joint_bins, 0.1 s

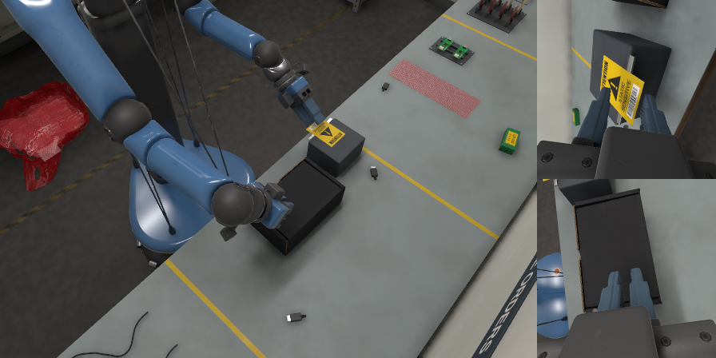R joints -7 36 67 38 -98 -81, 622 -6 964, -6 61 -79, 100 9 0, 13. L joints 9 -28 119 3 -36 -93, 442 267 888, 81 10 -57, -57 -7 -82, 38. Torso joints 719. Base. Camera 949 -319 1774, -42 34 -84, 64 77 0

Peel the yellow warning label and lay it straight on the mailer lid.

128 128 128 128 128 128 35 129 128 128 129 128 127 0 128 128 128 128
